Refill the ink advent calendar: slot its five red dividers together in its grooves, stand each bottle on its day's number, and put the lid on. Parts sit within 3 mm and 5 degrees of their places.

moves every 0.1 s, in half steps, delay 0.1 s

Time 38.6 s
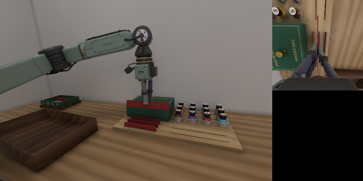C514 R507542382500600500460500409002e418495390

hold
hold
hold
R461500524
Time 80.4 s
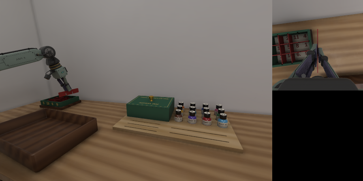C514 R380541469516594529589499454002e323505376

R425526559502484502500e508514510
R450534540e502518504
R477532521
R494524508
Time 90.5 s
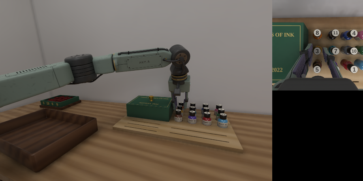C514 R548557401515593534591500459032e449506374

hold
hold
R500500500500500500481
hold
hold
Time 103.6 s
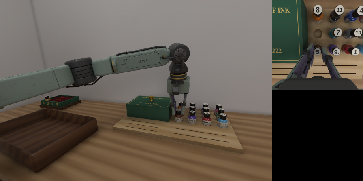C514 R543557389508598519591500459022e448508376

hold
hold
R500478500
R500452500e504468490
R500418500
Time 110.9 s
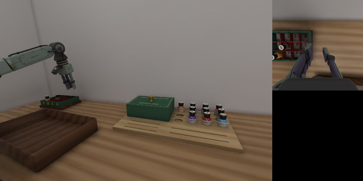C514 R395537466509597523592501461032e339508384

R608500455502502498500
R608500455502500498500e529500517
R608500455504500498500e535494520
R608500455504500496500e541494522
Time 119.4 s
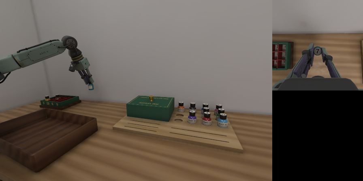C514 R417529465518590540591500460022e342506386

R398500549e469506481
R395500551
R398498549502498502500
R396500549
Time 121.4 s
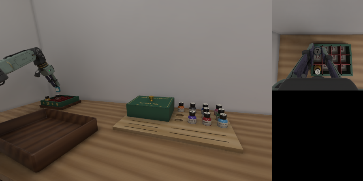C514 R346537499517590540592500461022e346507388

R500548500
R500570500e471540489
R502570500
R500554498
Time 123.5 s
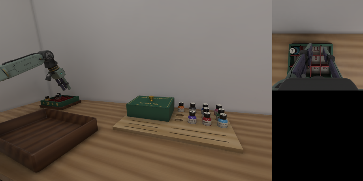C514 R375543487517589541592501461032e334516382

R608500455500502498500e502500500
R608502455e510504506
R610502455e517498513
R608500457500500498500e521496515
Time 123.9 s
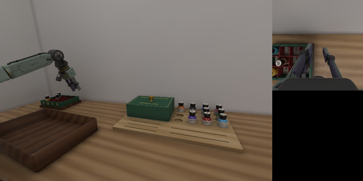C514 R397543478517589542592500461032e336516383

R606500457e529496519
R606502457e535494522
R610500455500502500500e537492522
R608498455e543488524
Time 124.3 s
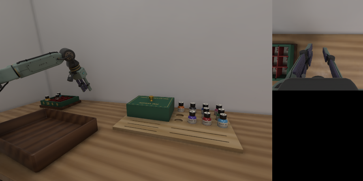C514 R419543469518589542592500461032e342514387

R608500455502502498500e549492526
R606502457e555492527
R604500459e555494525
R590500462e555492523
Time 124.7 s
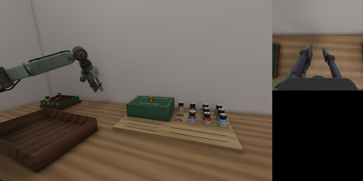C514 R441543460519588543592500460032e353512392

R567500471e543492516
R539500484
hold
hold
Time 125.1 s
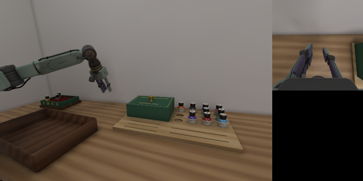C514 R451543456518588543592500460032e359511394

hold
hold
B500496500
B500489500
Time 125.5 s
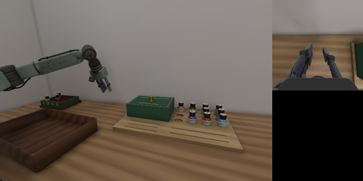C514 R451543456519588543592500460032e359511394

R502500500 B500481500
B500473500
B500467501
B500463501
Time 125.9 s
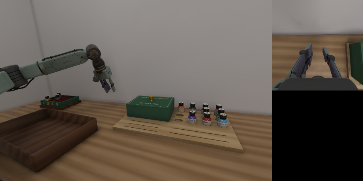C514 R460543452519588543592500460032e368511390

B499460500
B499459500
B500461500
B500463501
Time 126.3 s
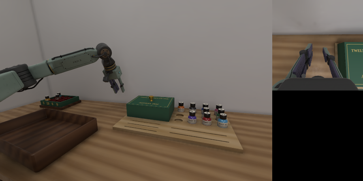C514 R475543445519588543592500460032e384511384

B500467501
B500473500
B500480500
B500488500
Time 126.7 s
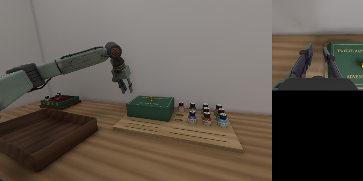C514 R486543441519588543592500460032e394511379

hold
hold
hold
hold
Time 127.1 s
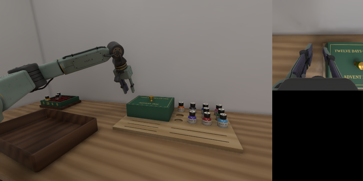C514 R486543441519588543592500460032e395511379

hold
R520488493
R543476482
R574474469
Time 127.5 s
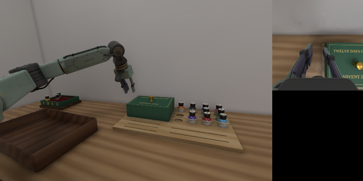C514 R491540439519588543592500460032e399510380

R590482462e567476513
R604490457e583476514
R604494457e584482510
R604496457502500500500e588490508
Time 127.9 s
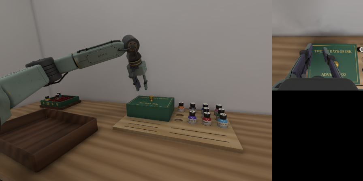C514 R511538431519588543592500460032e414506382

R604498459e588488502
R606500457502502498500e590490498
R606500455e592496494
R604498457502500498500e593494488
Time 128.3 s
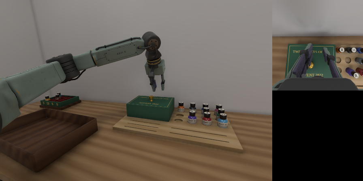C514 R532537422519588544592500460032e433504382

R604500457e595492482
R604500457e597494477
R602500457e597496471
R602500459502502498500e596498464
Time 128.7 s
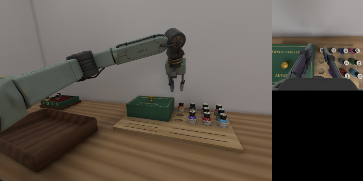C514 R554537413519588544592500460032e454503377

R604502457e600498457
R606504457
R604506457504500498500
R602514457
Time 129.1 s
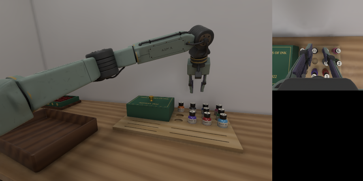C514 R575538404519587545592500460032e475503366

R596520460
R576526469
R551528480
R524524493
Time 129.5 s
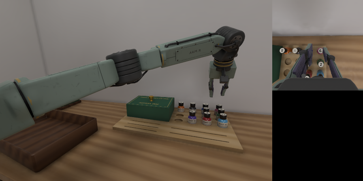C514 R591543397519587546592501460032e491506352

R512516497
R504508500
hold
hold
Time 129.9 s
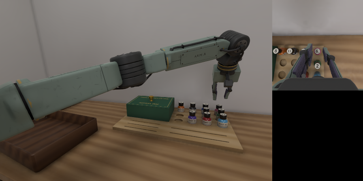C514 R592545397520587546592500460032e493508351

hold
R498524500e494502510
R498546500e489516516
R498556500e489524516
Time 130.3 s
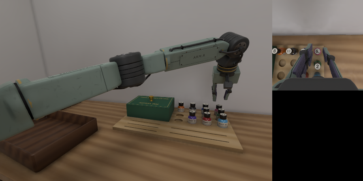C514 R592549397520586546592500460032e492509353

R500546500
R500530500
R500518500
hold
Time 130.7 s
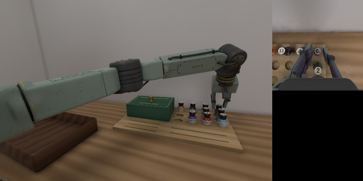C514 R592557397520587546592500460032e491512354

hold
hold
R500500500500500500480
hold
hold
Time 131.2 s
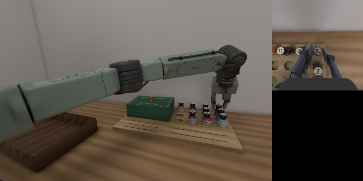C514 R592557397520587546592500460027e491512354

hold
hold
hold
hold
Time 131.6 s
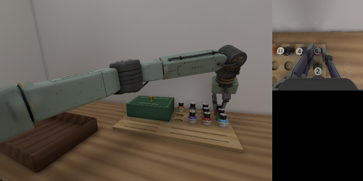C514 R592557397520587546592500460022e491512354

hold
R500478500
R500452500
R496418500
R488400501
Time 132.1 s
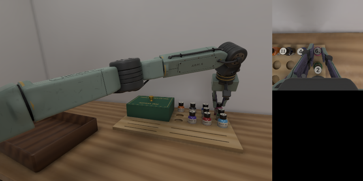C514 R592551397520587546592500460022e491509353

R467394510e478444509
R447406518e454448532
R419436526e419466564
R398472531e398484579
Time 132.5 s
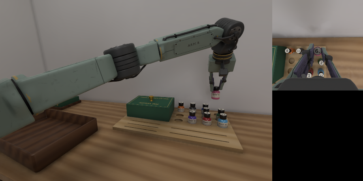C514 R584530399520586546591500460022e482499359

R388496537e386494579
R386500537e385498567
R384500535e387502557
R384502535e388504547
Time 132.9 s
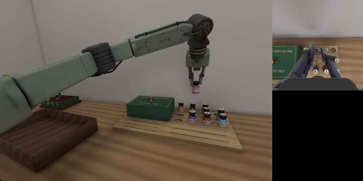C514 R562528406521586547591500459022e459498374

R384504535e388508539
R384504535e389504529
R386502535e393508521
R384500537e393510515
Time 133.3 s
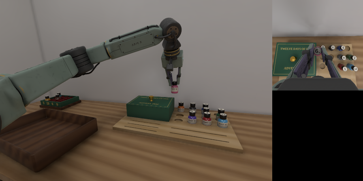C514 R538529413520586546591500460022e435499381

R386502535e394510507
R386502535e396510501
R384502535e396514495
R386500535e400514489
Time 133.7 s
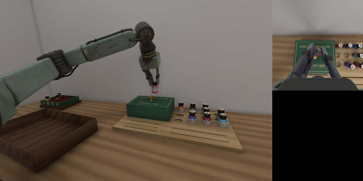C514 R515528421520586546591500459022e413502381

R386502535e403514483
R388500535e409516480
R388500533e413518476
R388502533e417520472
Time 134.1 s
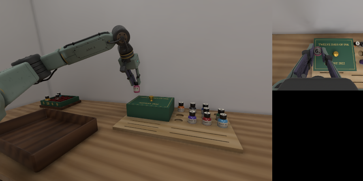C514 R491528428520586546591500460022e394505377

R386500535e419520468
R386500535e427518467
R386500535e428520463
R388500535e436520463
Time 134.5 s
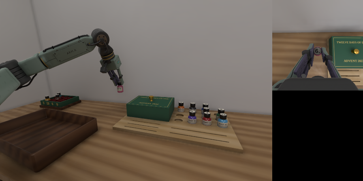C514 R468529435520586546591500460022e378510370

R388500535e440516461
R386500535500498500500e446514461
R388500533e452518464
R388500533e458518466
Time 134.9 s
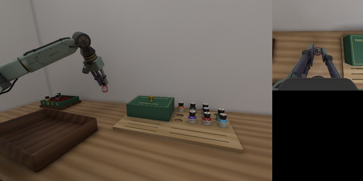C514 R445529442520586546592500460022e366513362

R386500535e463514468
R386500535e467508468
R388500533e471506471
R386498535e479502479
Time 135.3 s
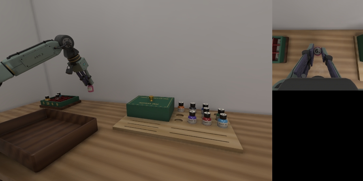C514 R421529449520587546592500460022e359516356

R388498535e483506481
R386500535e487502485
R388500533500498502500e491498488
R388500533e496490496
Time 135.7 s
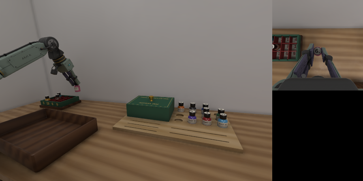C514 R398529456521587546592499460022e356516353

R386504535
R388506535
R392512533
R396516531
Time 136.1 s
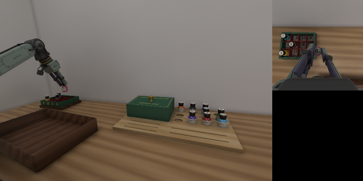C514 R375530463520587545592499460022e358515355

R415524526
R441528519e510496506
R471526511
R490516506
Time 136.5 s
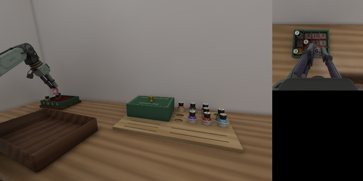C514 R359535468520587546592500461022e360514357

hold
R500502500
hold
hold
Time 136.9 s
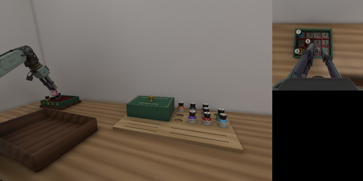C514 R358536469519587546592500461022e360514357

R502524500
R502548500
R500568500
R498568500
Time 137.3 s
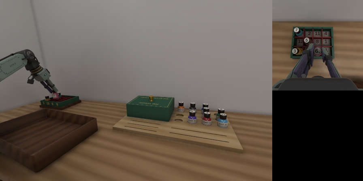C514 R358545469519587546592500461022e359520356

R500554500
R500534500
R500516500
R500508500500500500510
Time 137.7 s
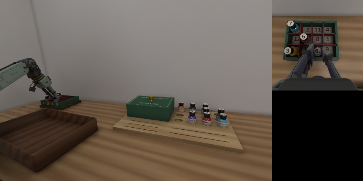C514 R358553469519587546592500461022e358525355

hold
hold
hold
hold
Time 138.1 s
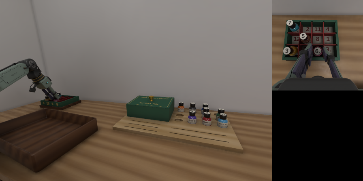C514 R358553469519587546592500461032e358526355

hold
R500472500e500478500
R504444498e502464502
R526422491e500458500
R555424485
